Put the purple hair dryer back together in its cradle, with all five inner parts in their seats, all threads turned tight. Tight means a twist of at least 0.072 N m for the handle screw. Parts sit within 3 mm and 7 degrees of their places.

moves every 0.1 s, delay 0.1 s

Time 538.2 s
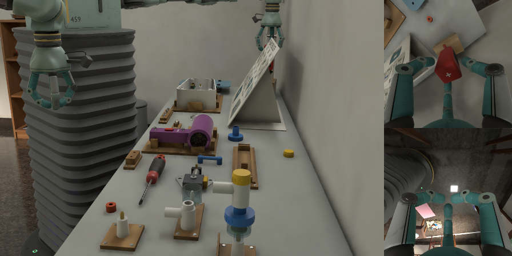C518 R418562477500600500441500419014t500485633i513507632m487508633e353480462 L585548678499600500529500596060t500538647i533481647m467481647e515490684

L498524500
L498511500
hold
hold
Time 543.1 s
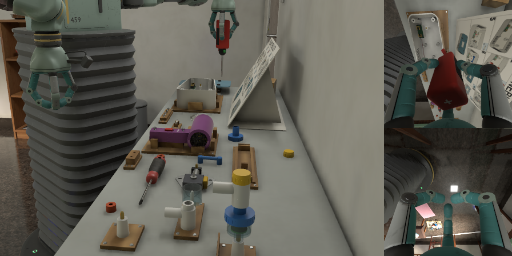C518 R418562477500600500441500419014t500485633i513507632m487508633e353479462 L529530631501600501594499533041t500527645i526486646m474486646e505490695

L469498431500522501500e544491439
L469498431500522500500e542491434
L469499431499522500500i470512484m530512484e537491428
L468500431499522500500
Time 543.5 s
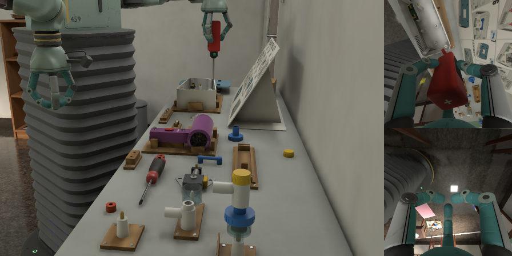C518 R418562477500600500441500419014t500485633i513507632m487508633e353479462 L519530608501600501600499508041t500527645i526486646m474486646e520488675

L468500432500521501500
L468499432500521500500
L468500432500521500500
L467501432499521500500
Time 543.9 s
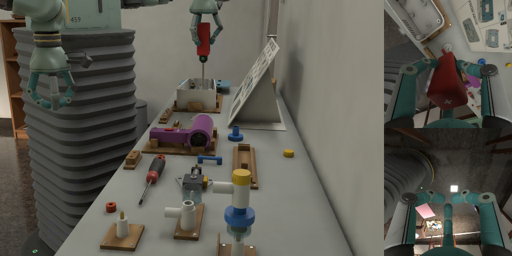C518 R418562477500600500441500419014t500485633i513507632m487508633e353479462 L509531584501600501598499482041t500527645i526486646m474486646e531486649

L467502433499521501500e501495419
L467501433499521500500
R499499501 L468501433499521500500
L468501433499522500500
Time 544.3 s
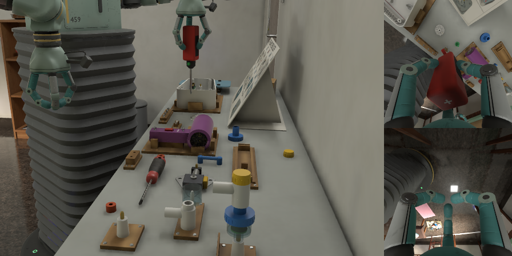C518 R418562477500600500441500419014t500485633i513507632m487508633e353479462 L499532560501600501591500458041t500527645i526486646m474486646e532484621

L468502433499522500500
L468502433499521500500
L468502433499521500500
L468501434500521500500
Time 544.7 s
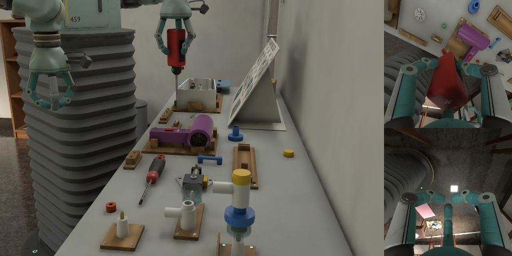C518 R418562477500600500441500419014t500485633i513507632m487508633e353479462 L488533537501600500577500437041t500527645i526486646m474486646e526482595

L469503436499520500500t500484494m531512484
L474510446499517500500
L481517460499513500500
L489515478499508500500
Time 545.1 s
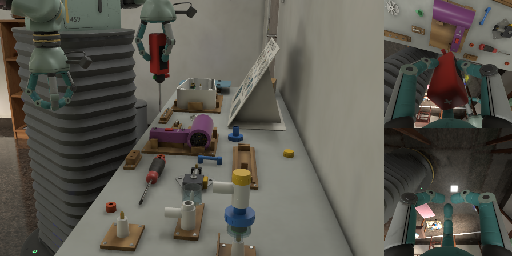C518 R418562476500600500441500419014t500485633i513507632m487508633e353479462 L478536514501600501560500420041t500527645i526486646m474486646e514481574

L496508491
hold
hold
hold
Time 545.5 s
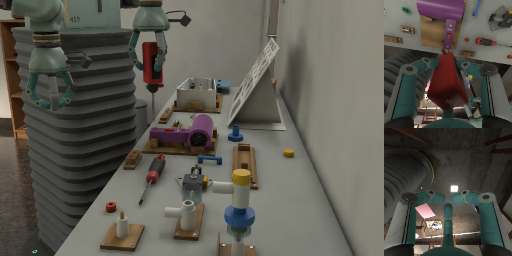C518 R418562476500600500441500419014t500485633i513507632m487508633e353479462 L475540508501600500555500416041t500527645i526486646m474486646e510483569

hold
hold
L500498502t500485493i469512483m531512483
L501499503
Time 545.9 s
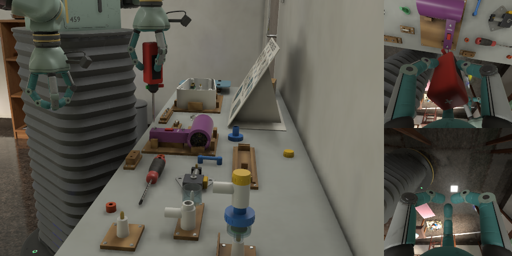C518 R418562476500600500441500419014t500485633i513507632m487508633e353479462 L475540508501600500555500416041t500527645i526486646m474486646e510483569

L502499504
hold
hold
hold
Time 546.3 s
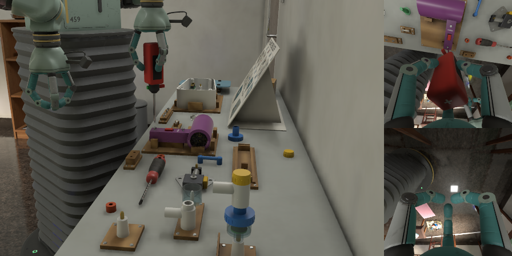C518 R418562477500600500441500419014t500485633i513507632m487508633e353479462 L476540509501600500555500416041t500527645i526486646m474486646e511483570

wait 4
L499499502
L499501502
L499504502500501500500
L500505503
L500505504500502500500t500486495i468512483m532512483
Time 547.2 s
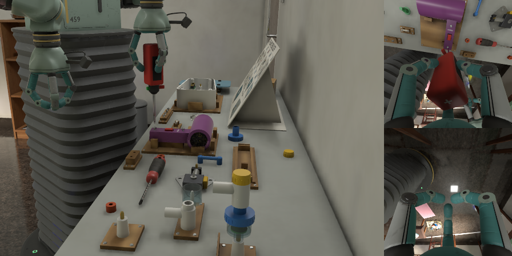C518 R418562476500600500441500419014t500485633i513507632m487508633e353479462 L475541509501600500555500416041t500527645i526486646m474486646e511484570

L500504504
L500504503
L500505502500501500500
L500505502
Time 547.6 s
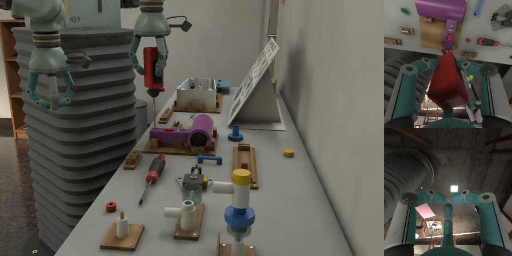C518 R418562476500600500441500419014t500485633i513507632m487508633e353479462 L475544509501600500553500415041t500527645i526486646m474486646e511485570

L499505502500501500500
L499505502500501500500
L500505502500502500500
Lt500486494i469511484m531511484
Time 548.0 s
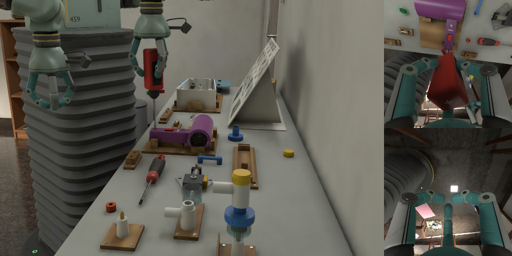C518 R418562477500600500441500419014t500485633i513507632m487508633e353479462 L475545509501600500552499415041t500527645i526486646m474486646e511486570

L501503502
L501503502501501500500
hold
L500503502501502500500
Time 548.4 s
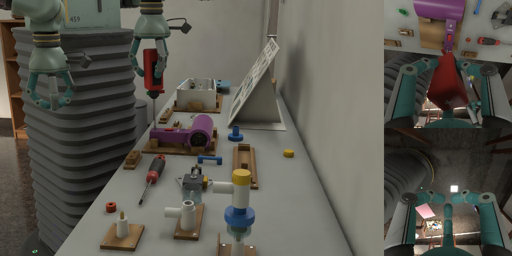C518 R418562477500600500441500419014t500485633i513507632m487508633e353479462 L475545509501600500551499414041t500526645i525486646m474486646e511486570

hold
hold
L500503502500501500500
hold
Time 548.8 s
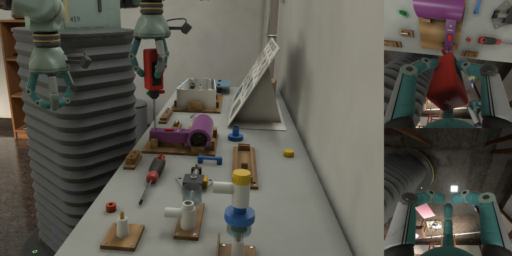C518 R418562477500600500441500419014t500485633i513507632m487508633e353479462 L475545509501600500550500413041t500526645i525486646m474486646e511486570

L500503502500501500500
L500503502500502500500
hold
hold
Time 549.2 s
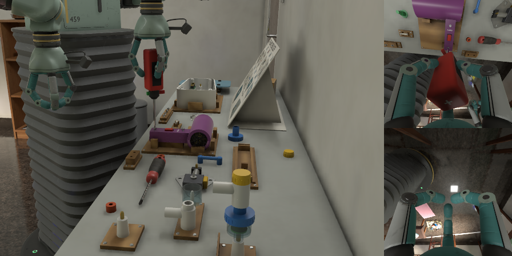C518 R418562477500600500441500419014t500485633i513507632m487508633e353479462 L475545509501600500549500413041t500526645i525486646m474486646e511486570

L500503502500501500500
hold
L500503503500501500500
L500503503500501500500
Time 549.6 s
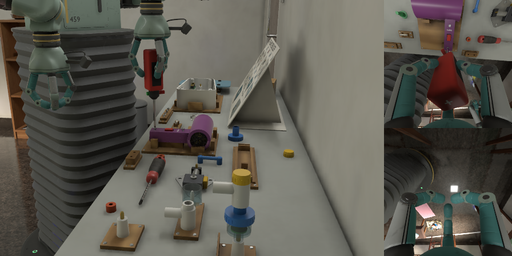C518 R418562477500600500441500419014t500485633i513507632m487508633e353479462 L475545509501600500547500412041t500526645i525486646m474486646e511486570

L500503503500502500500
L500503502
Lt500487495m532510483
L500503502500501500500
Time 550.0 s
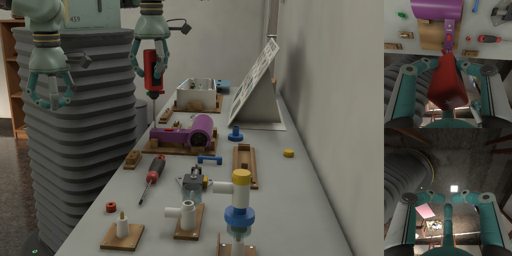C518 R418562477500600500441500419014t500485633i513507632m487508633e353479462 L475545509501600500546500411041t500526645i525486646m474486646e511486570

hold
L500503502501502500500
hold
L500503502
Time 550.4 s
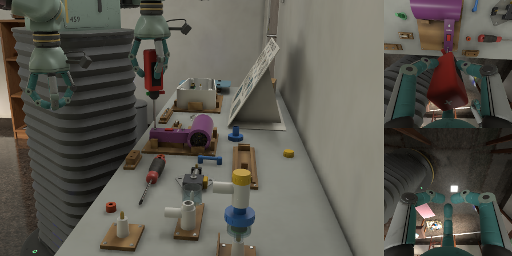C518 R418562477500600500441500419014t500485633i513507632m487508633e353479462 L475545509501600500545500411041t500526645i526486646m474485646e511486570

L500503502500501500500
hold
L500503502500501500500
L500503502500502500500
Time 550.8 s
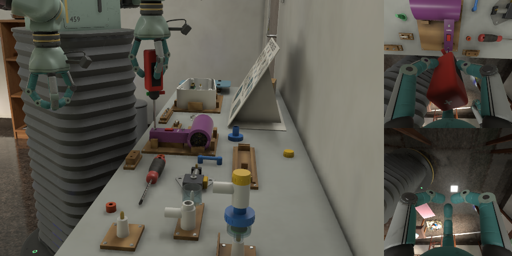C518 R418562477500600500441500419014t500485633i513507632m487508633e353479462 L475545509501600500544500410041t500526645i526486646m474485646e511486570

hold
hold
L500503502500501500500
Lt500488496i469510484m531511484
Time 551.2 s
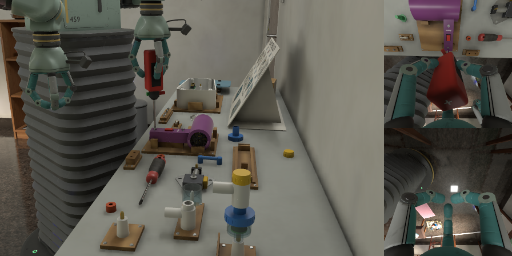C518 R418562477500600500441500419014t500485633i513507632m487508633e353479462 L475545509501600500542500409041t500526645i526486646m474485646e511485570

L500503502500502500500
hold
hold
L500504503500501500500
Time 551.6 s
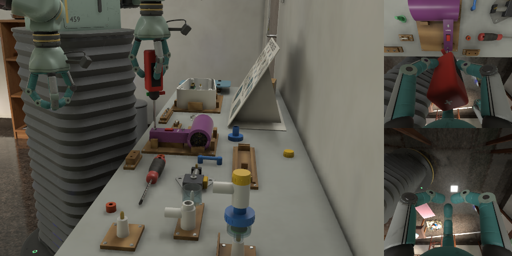C518 R418562477500600500441500419014t500485633i513507632m487508633e353479462 L475545509501600500541500409041t500527645i526485646m474485646e511485570

hold
L500503502500502500500
L500503502
hold
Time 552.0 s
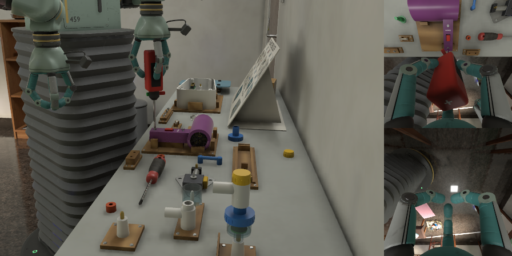C518 R418562477500600500441500419014t500485633i513507632m487508633e353479462 L475546509501600500540499408041t500527645i526485646m474485646e511486570

L500503502501501500500i468510484
Li468512483m532510484
L500503502500502500500
hold
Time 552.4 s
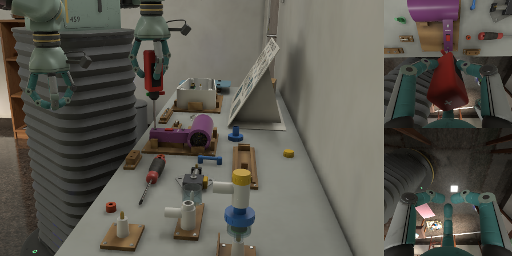C518 R418562477500600500441500419014t500485633i513507632m487508633e353479462 L475546509501600500539500408041t500526645i524484645m473486646e511485570

L500503502500502500500i469515482m534507483
L500498502500500500500
Li474519483m538503483
Li476522484m540500483
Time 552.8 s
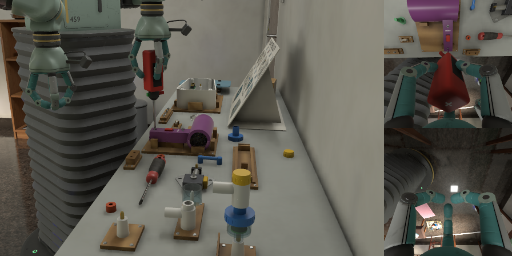C518 R418562477500600500441500419014t500485633i513507632m487508633e353479462 L476546509501600500539499408042t500526645i519479644m469491645e511486570

Li479524484m542498483
Lt499489496i479526484m542497483
hold
hold
